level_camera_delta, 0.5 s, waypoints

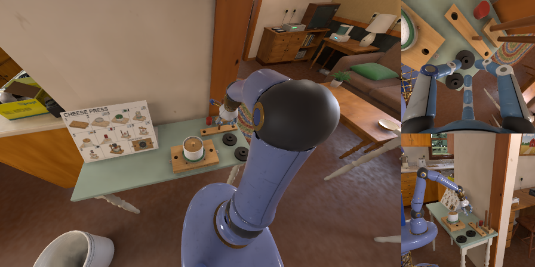R 131 513 513, 1 94 35, 87 -18 46, 30, tips 0 -23 146, 20 11 147, -20 11 147. Base. Camera 716, 0 77 64, 100 0 0

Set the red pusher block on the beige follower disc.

R499500499500500500501t500500500i500500500m500500500 B506487500
